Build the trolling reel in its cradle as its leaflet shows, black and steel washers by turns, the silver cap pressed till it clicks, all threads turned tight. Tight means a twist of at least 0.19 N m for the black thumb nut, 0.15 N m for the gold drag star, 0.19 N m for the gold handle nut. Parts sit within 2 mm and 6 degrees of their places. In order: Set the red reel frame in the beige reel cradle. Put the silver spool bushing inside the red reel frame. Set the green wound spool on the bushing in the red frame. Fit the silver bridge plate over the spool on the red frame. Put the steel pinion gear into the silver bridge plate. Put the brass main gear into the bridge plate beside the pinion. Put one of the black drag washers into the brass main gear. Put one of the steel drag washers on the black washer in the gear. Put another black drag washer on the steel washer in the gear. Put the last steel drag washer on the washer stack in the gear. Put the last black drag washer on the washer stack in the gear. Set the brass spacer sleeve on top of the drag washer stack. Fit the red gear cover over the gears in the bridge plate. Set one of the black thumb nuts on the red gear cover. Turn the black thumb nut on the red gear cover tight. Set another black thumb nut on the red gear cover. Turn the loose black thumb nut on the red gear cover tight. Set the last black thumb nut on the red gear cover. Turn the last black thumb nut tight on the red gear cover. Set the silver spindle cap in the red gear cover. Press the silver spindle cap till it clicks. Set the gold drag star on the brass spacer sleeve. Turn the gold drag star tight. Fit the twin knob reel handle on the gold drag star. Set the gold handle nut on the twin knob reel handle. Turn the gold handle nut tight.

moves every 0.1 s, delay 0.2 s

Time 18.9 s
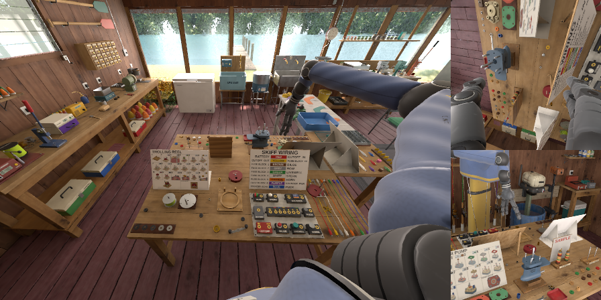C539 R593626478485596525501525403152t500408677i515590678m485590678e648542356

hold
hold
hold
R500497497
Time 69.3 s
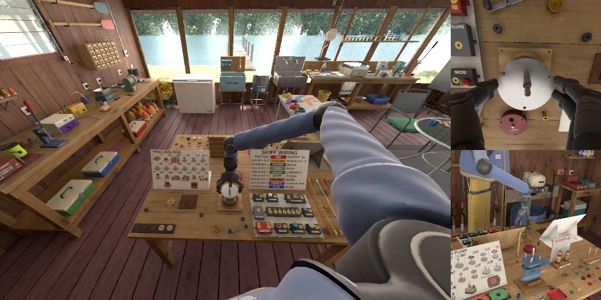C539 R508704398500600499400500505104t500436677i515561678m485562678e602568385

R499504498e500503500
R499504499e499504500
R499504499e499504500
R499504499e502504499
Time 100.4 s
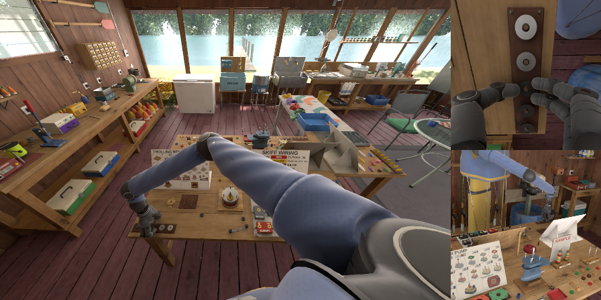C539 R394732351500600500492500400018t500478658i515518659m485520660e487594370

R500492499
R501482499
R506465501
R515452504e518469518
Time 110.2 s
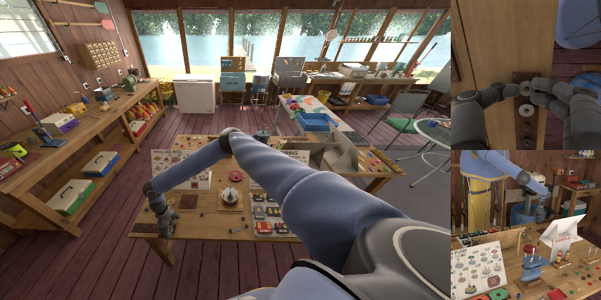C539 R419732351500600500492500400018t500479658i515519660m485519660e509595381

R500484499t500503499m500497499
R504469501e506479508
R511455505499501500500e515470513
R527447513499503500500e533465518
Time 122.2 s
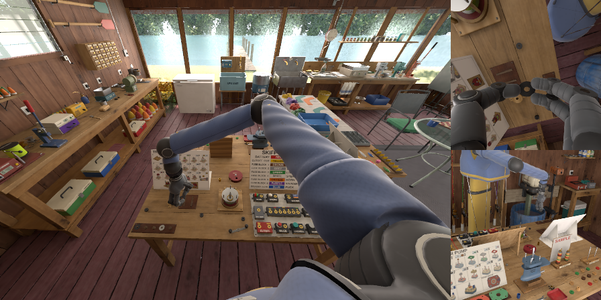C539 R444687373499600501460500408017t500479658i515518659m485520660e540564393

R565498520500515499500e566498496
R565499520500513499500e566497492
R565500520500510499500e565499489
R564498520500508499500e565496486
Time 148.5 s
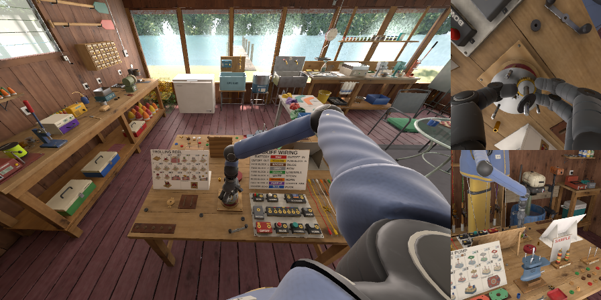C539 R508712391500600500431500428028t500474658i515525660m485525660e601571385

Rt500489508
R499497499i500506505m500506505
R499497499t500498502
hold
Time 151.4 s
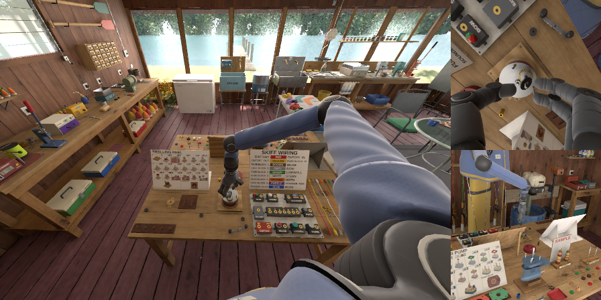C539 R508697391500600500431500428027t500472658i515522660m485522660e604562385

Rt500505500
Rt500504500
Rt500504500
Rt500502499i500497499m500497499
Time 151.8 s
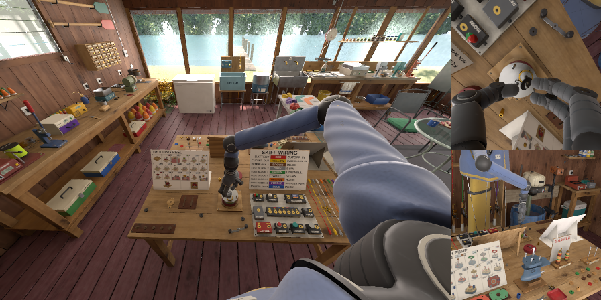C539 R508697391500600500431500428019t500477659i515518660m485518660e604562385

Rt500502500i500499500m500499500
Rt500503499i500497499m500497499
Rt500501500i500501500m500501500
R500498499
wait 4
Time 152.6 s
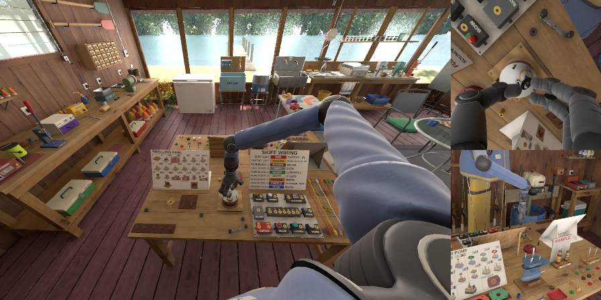C539 R508697391500600500431500428014t500481658i515517660m485517660e604562385

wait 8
R499500499
R499504499
R499507498
R499508498
R500508499
R500507499
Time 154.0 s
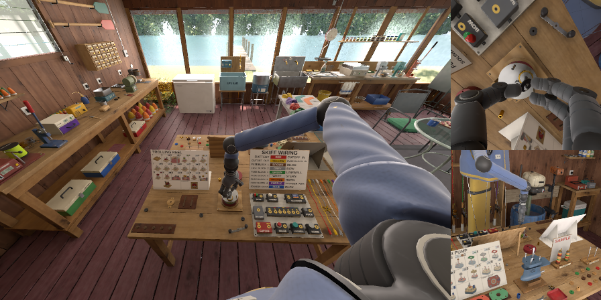C539 R508699391500600500431500428014t500481658i515517660m485517660e603563385

R500507499
R499507499
R499508498i500500501e497503501
R499508498
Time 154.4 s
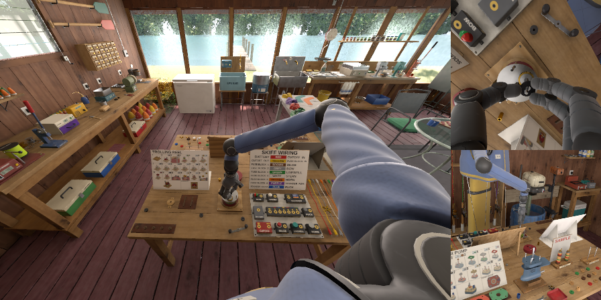C539 R508703391500600500431500428014t500481658i515517659m485517660e603565385

R499505499m500500501
Rt500501500
hold
hold
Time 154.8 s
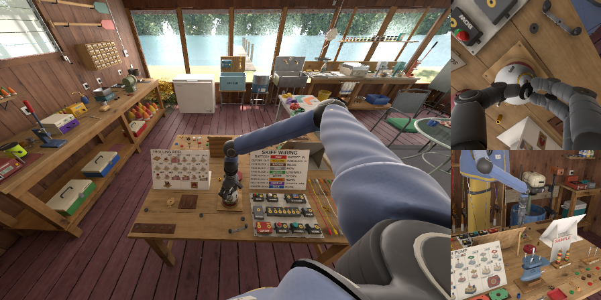C539 R508705391500600500431500428015t500481658i515518660m485518660e602566386

hold
hold
hold
R500499499i500499499
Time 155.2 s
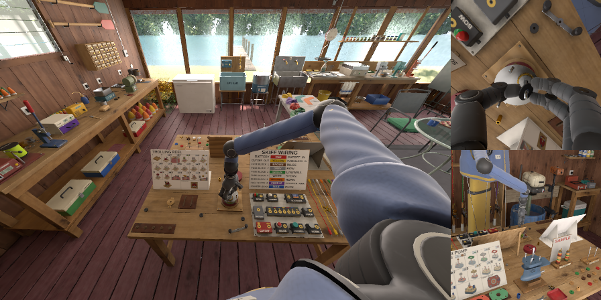C539 R508705391500600500431500428014t500481658i515518660m485518660e601566386

hold
Rm500499499
hold
hold
hold
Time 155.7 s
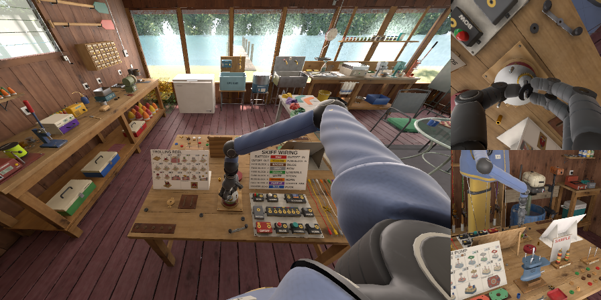C539 R508705391500600500431500428014t500481658i515517660m485518660e602566386

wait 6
Ri500500501m500499500
hold
hold
hold
hold
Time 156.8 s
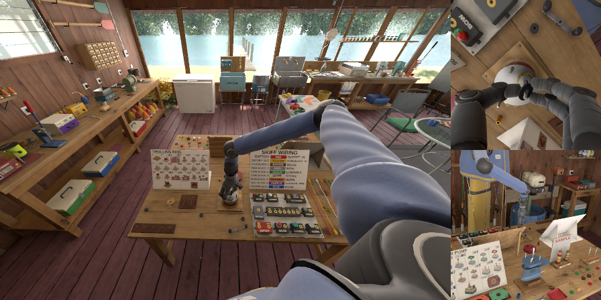C539 R508705391500600500431500428014t500481659i515518661m485517660e601566386

Rt500494500i500506499m500506500
R500497498t500493500i500509499m500508500
Ri500507499m500508500
R499497499i500503500m500503500
hold
R499497499i500499500
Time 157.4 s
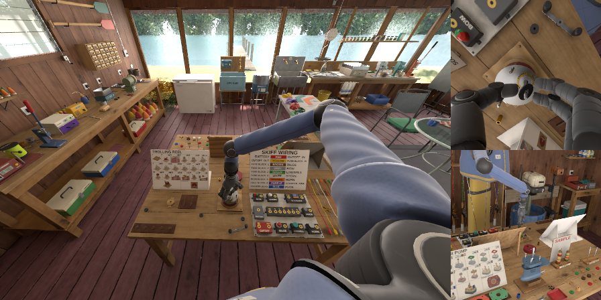C539 R508705391500600500431500428027t500475659i515525660m485524660e602566385

R500494498
R500490498
R500488498
R499487499
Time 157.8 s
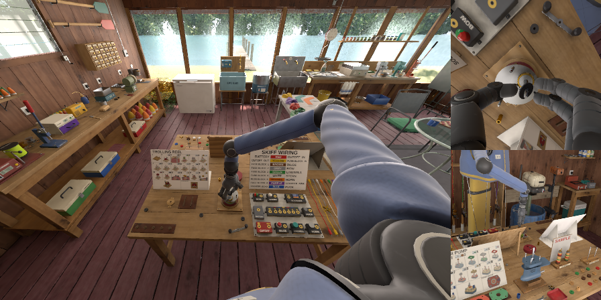C539 R508704391500600500431500428028t500474658i515525660m485525660e602565385

R499487499
R499489499t500504500i500496500m500496500
R499493499t500507500i500493500m500492500
R499495499t500504498i500497499m500497499
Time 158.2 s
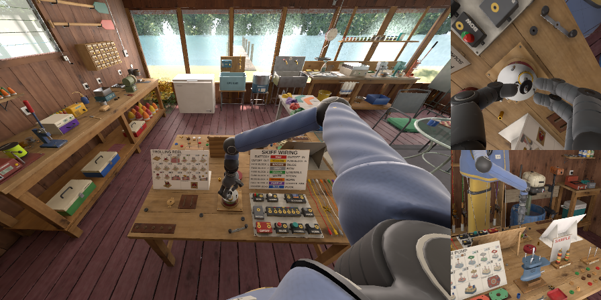C539 R508699391500600500431500428028t500474659i515524660m485525660e603563385

Rt500501500i500498500m500498500
Rt500502500i500496500m500495500
Rt500502501i500496501m500496501
Rt500504500i500496500m500495500
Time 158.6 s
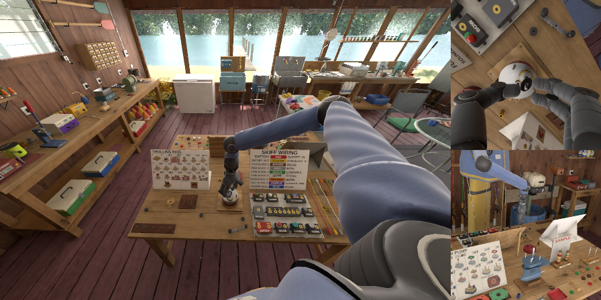C539 R508698391500600500431500428018t500479658i515520659m485520660e604562385

R499500498t500504500i500497500
Rt500505497i500496498m500495497
Rt500502500i500499500m500499500
Rt500503499i500497499m500497499
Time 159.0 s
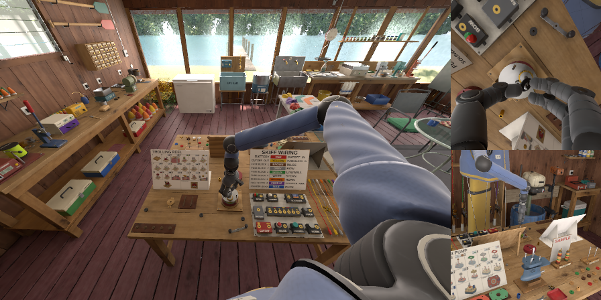C539 R508698391500600500431500428010t500483658i515515660m485515660e603562385

Rt500498501i500501501m500501501
Rt500499501i500501501
Rm500502501
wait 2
R500500499
R500502499
R499503499
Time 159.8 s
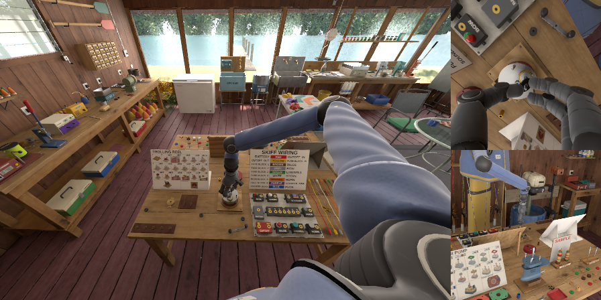C539 R508698391500600500431500428007t500484658i515514660m485514660e603562385

R499503499
R500503499
R500503499
R500502499
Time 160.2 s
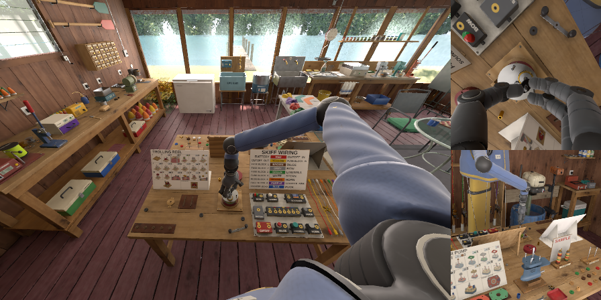C539 R508700391500600500431500428007t500484658i515514660m485514660e603563385

R500502499
R500503499
R500503499
R500502499
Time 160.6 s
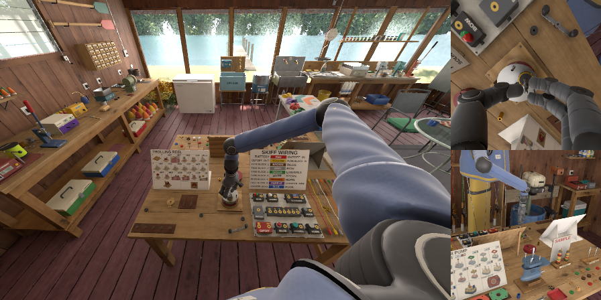C539 R508701391500600500431500428007t500484658i515514660m485514660e603564385

hold
hold
hold
R499498498t500494500i500507500m500507500
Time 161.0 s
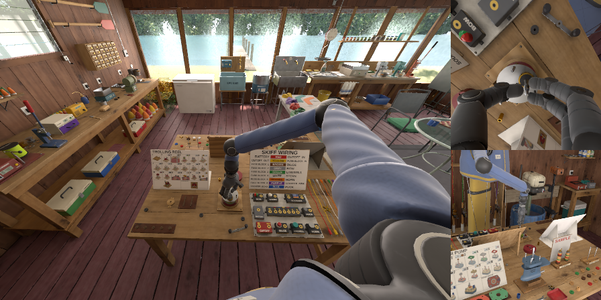C539 R509703391500600500431500428007t500484658i515514660m485514660e603565385

hold
R499497499t500495500i500505500
R499496499
R499490499
R499482499e502488500
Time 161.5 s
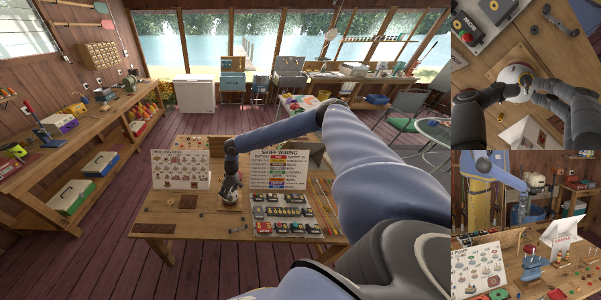C539 R509702391500600500431500428019t500479658i515520660m485520660e603565385

R499474501
R497472506500499500500
R491482519500496499500
R485495537500494499500
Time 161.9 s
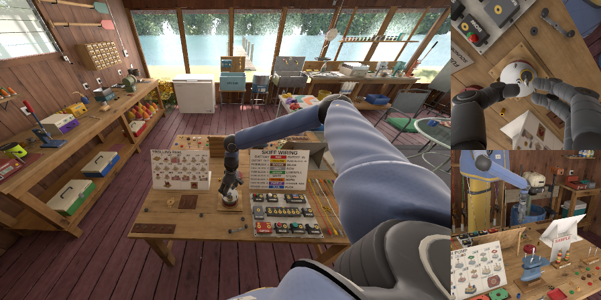C539 R508695392500600500431500428020t500478658i515520660m485521660e604561385

R480512551500490499500e469503511
R478524559500487500500e462510512
R476536562500485500500e454518512
R477543562501484500500e449525511
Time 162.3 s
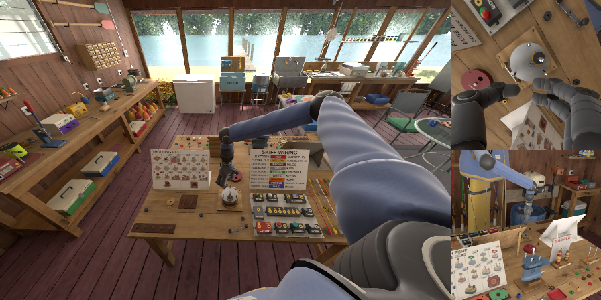C539 R502695409501600500439500421020t500478658i515520660m485521660e596558388

R478547558502486500500e446531509
R480544553502489500500e448530505
R485530539502493501500
R491517522503496501500
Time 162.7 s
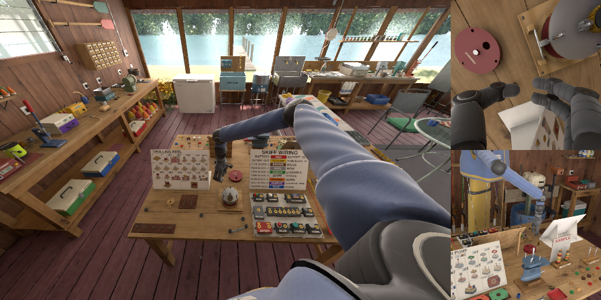C539 R492713434501600498457499410020t500478658i515520660m485521660e576568392

R498506508
R500501501
hold
hold
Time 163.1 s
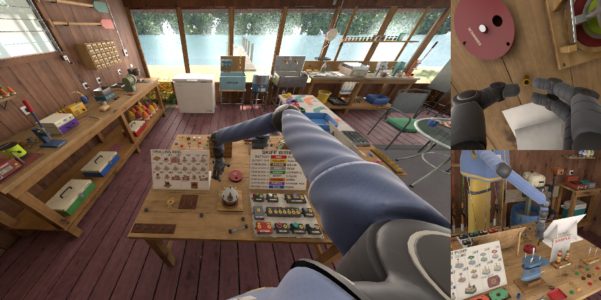C539 R489721442500600500462500408020t500478658i515520660m485521660e565574392

hold
R499506499
R500513499
R501519499
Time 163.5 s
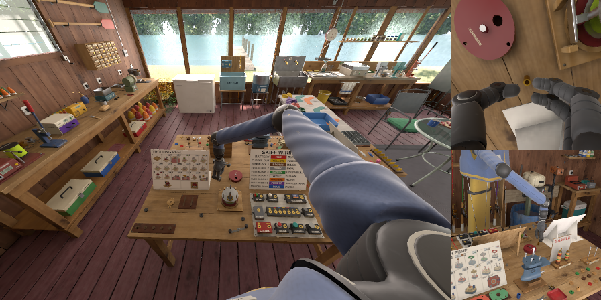C539 R489721443500600500461500408020t500478658i515520660m485521660e565574392

R501520499500500500500
R499516498
R499511498t500505500i500496500m500496500
R499505499t500506500i500495500m500495500
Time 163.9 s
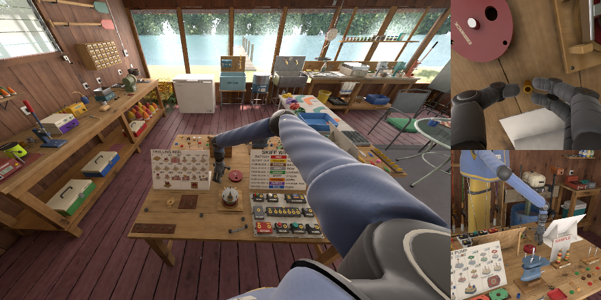C539 R490729443500600500462500408020t500478658i515520660m485521660e563579392

Ri500495500m500495500
Rt500504500i500495500m500495500
Ri500495500m500495500
Rt500503500i500495500m500495500
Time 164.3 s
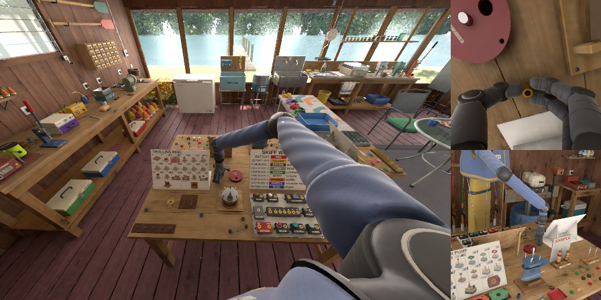C539 R489732443500600500462500408009t500484658i515515660m485516660e562582391

Rt500498500i500495500m500500499
Rt500500499i500500499m500499499
Rt500503498i500500499m500498499
hold
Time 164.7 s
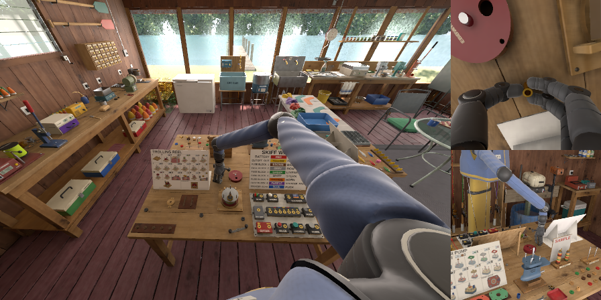C539 R489732443500600500462500408005t500484659i515511660m485513660e562582391

Ri500499499
Ri500498499m500497499
hold
R500497499
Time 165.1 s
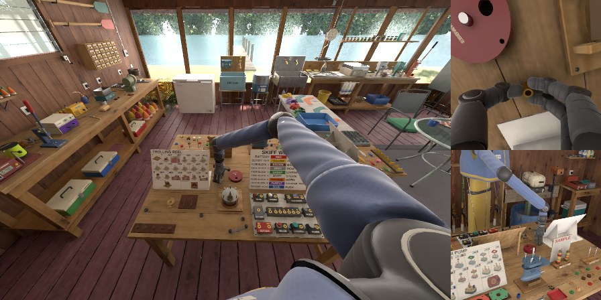C539 R489732443500600500462500408004t500486658i515512660m485513660e562582391

R500491499t500503499
R500482498
R500467495m500497499e507480503
R502454489500499500500i500498499m500496498
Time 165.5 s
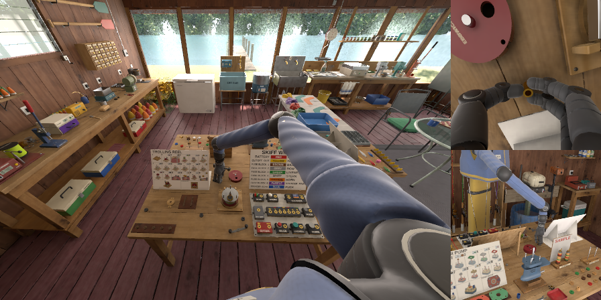C539 R490730443500600500462500408003t500486658i515511659m485513660e562581391

R507445474500497500500
R513443457499494499500t500503498i500497499
R518443444499490499500e543463495
R519444437499487500500m500496498e544462493
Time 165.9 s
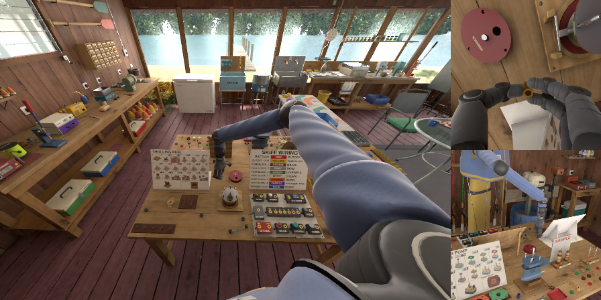C539 R492711435500600501464501407003t500486658i515511659m485512660e571569392

R520446434499485500500i500499500m500495498
R519451435498485499500
R519468438498487499500e529482490
R517486443498490499500e523491492
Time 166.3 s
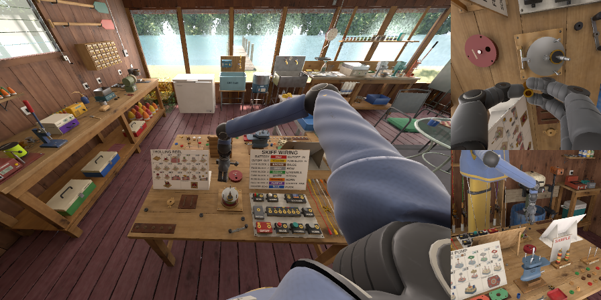C539 R500689411499600502482502402002t500486658i515509659m485512660e591553389

R513501458498494499500e515501495
R507508475
R502510488
R500507495499499500500
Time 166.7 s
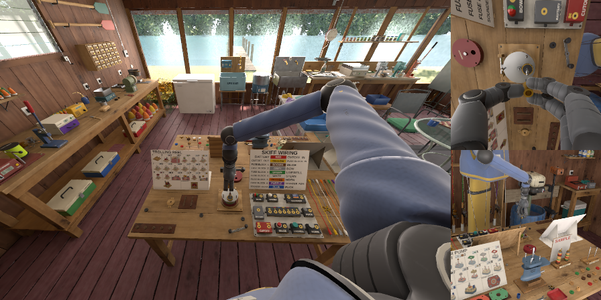C539 R506685391500600501495501400002t500486658i515510659m485512660e601548386

R500505498
R500504498
R500502498
R499501499
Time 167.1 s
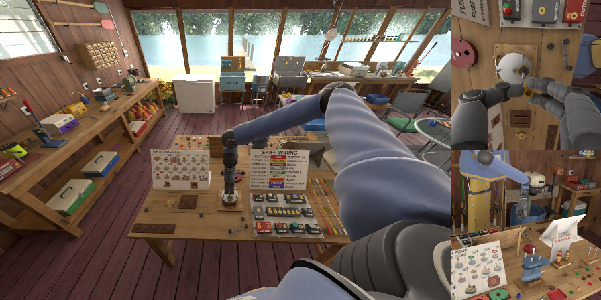C539 R507688389500600500495500400002t500486658i515510659m485512660e601550386

hold
R499499499
hold
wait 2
R501502502498500501500
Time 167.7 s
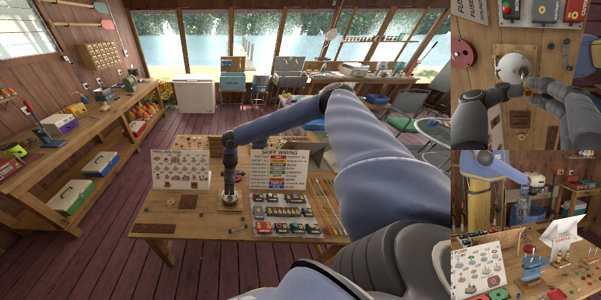C539 R507689389500600500495500400002t500486658i515510659m485512660e601551386

R503505505495500502500
R504506505495500503500
R503506504496500502500
R502509501498500501500
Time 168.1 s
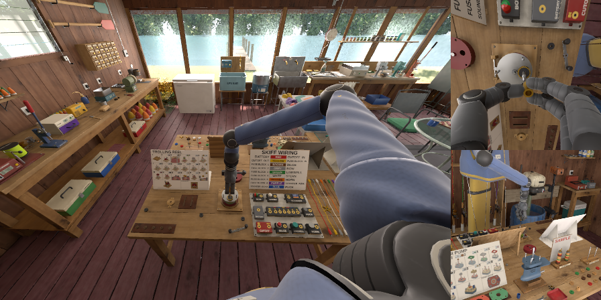C539 R508691391498600496495495400002t500486658i515510659m485512660e602552386

R499513499
R499519499
R499523499e494514502
R500525498e494513502
